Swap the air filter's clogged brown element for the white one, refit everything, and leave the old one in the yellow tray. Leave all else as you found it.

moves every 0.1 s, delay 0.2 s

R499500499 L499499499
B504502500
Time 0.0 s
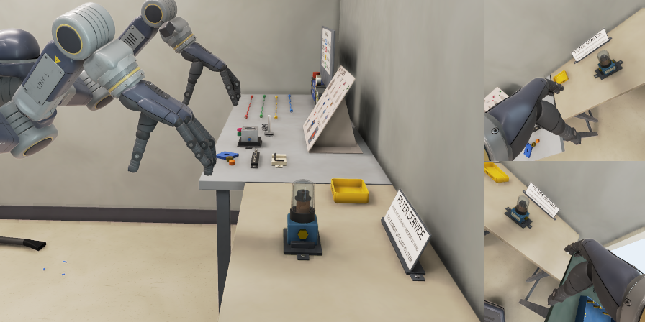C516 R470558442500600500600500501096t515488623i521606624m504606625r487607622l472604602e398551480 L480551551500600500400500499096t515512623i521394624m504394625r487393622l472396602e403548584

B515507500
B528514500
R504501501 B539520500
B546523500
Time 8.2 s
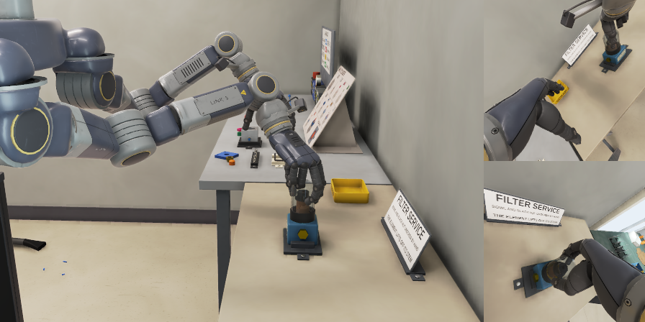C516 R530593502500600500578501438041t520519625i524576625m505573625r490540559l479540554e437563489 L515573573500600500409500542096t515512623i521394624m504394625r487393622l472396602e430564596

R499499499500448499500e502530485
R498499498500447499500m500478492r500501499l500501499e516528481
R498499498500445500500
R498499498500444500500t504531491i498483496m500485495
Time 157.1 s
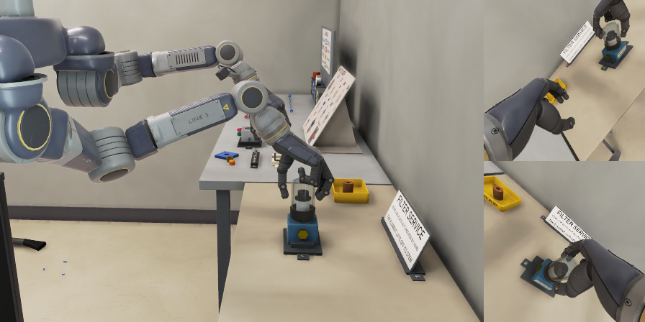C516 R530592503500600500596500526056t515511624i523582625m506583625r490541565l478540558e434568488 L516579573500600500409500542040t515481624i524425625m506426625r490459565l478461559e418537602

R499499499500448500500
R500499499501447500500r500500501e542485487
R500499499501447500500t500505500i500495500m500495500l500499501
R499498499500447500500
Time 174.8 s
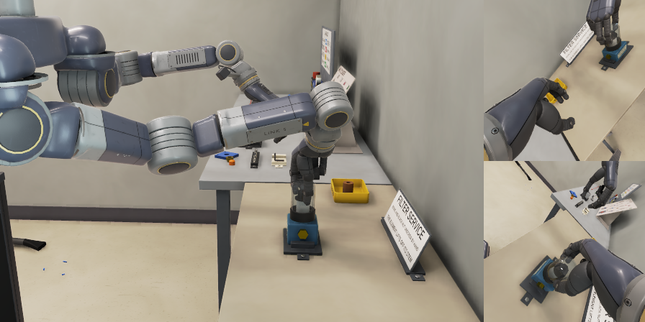C516 R531593503500600500478500598046t516516625i523577625m506577626r490540566l479539560e467557472 L516579573500600500409500542040t515481624i524425625m506426625r490459565l478461559e418537602

R499499498500537500500t504544483i498477494m499478491l501500497e470515520
R499499499500548500500t505540486i498480495m499479493r500500497
R499499499500552500500t504538487i497479495r500500497l501500497
R499499499500552500500t504533490i498482496m500482495r500500497e458515517
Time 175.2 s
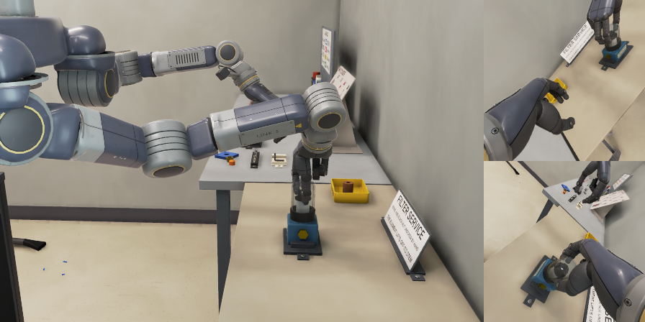C516 R531593503500600500516500599041t515519624i524575625m506576625r490540564l479539557e455564480 L516579573500600500409500542040t515481624i524425625m506426625r490459565l478461559e418537602

R499499498500552500500t503526493i498486497m500486496r500500497l500500498
R499499498500552500500t502518496i498490498m501489497r500500497l500500498
R499500498500552500500t502512498i498492499m501492498l500501498e472504508
R499500498500552500500t501509499i499494500m500494499r500501498l500501498
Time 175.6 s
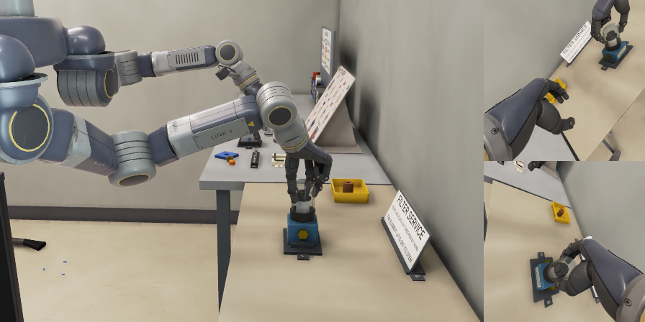C516 R531593503500600500581500559042t515519624i524576625m506576625r491540560l479539554e438570486 L516579573500600500409500542040t515481624i524425625m506426625r490459565l478461559e418537602

R498500499500551500500t500508499
R498500499500551500500t501513498i499492499m500492498r499501499l500501499
R499500499500551501500t501519496i498489498m500489497r499501499
R499500498500551501500t502521496i498488498m500488497l500501499
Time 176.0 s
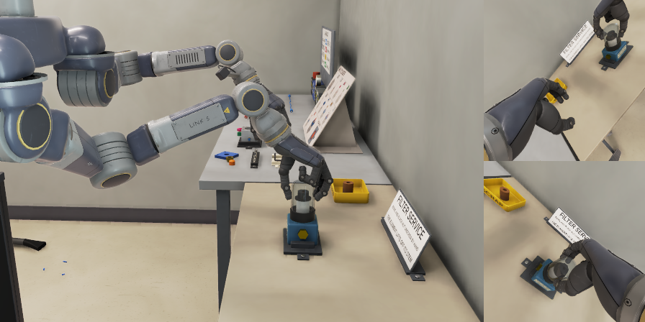C516 R531593503500600501599500486044t515518624i524576626m506577626r491541558l479540552e433568488 L516579573500600500409500542040t515481624i524425625m506426625r490459565l478461559e418537602

R499500498500548500500m500488497r500501499l500501499
R499500498500544500500t502520496i499490498m500489497
R499500498500536500500t500509499i499496499m500495499
R499500498500527500500t499500500i500501500m500501500r500499501l500499501
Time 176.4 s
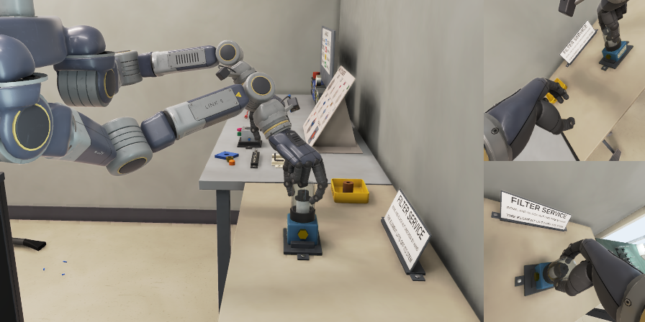C516 R531593503500600500559500419042t516518624i524575625m506576625r490542556l478541551e446558487 L516579573500600500409500542040t515481624i524425625m506426625r490459565l478461559e418537602

R498499498501516501500t500499500i500502500m500502500
R498500498501506501500t501498500i500504500m500504500
R498500499t501497500i500505500m500505500
Rt501496500i500505500m500505500r500500502l501500502
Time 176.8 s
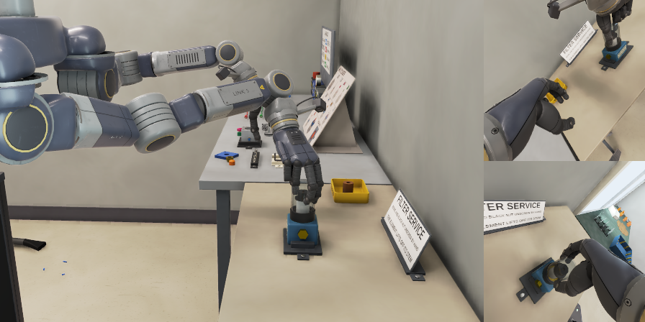C516 R531593503500600500535500406047t515515624i524577625m506577625r490541557l478541552e456549484 L516579573500600500409500542040t515481624i524425625m506426625r490459565l478461559e418537602

Rt500497500r500500504l501498503
Rm500501500r500499504l501499505
Rr500498503
Rr500499503l500500503
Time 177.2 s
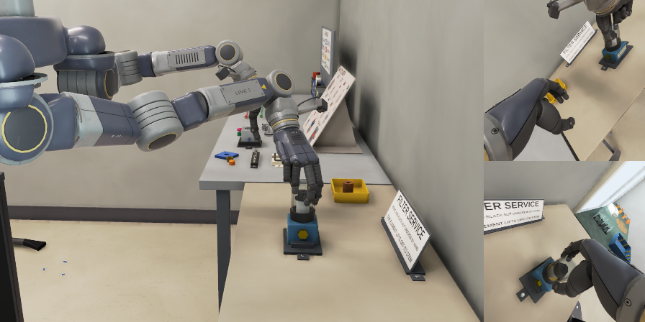C516 R531593503500600500535500406056t515511625i524582625m506582625r490540560l479539554e456549484 L516579573500600500409500542040t515481624i524425625m506426625r490459565l478461559e418537602

hold
Rl500500502
Rr500501501
Rr500501501
R499500499500498500500r500501501
R499500499500490500500r500500501
